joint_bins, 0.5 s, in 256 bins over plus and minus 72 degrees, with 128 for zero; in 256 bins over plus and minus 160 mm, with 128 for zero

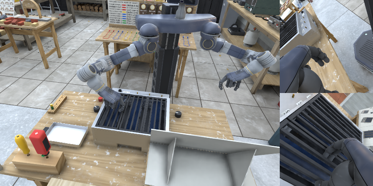R joints 76 72 -59 65 98 -104 -81, 429 -464 133, 2 0 -100, 34 94 0, 52, tips 15 13 125, 24 80 125, 7 80 125, -10 43 56, -22 42 51. L joints 59 77 -68 92 115 -102 -71, 400 218 173, 0 0 -100, 34 94 0, 66, tips 15 -6 125, 24 -87 126, 6 -87 125, -10 -40 66, -21 -39 60. Torso joints 519. Base. Camera 1122 -487 761, -77 18 -61, 19 98 4

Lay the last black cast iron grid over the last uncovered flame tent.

128 128 128 128 128 128 128 166 128 107 131 129 138 129 128 141 130 128 128 128 128 128 128 128 128 128 128 128 128 128 176 128 128 128 128 128 128 128 128 128 128 128 128 128 128 128 128 128 128 128
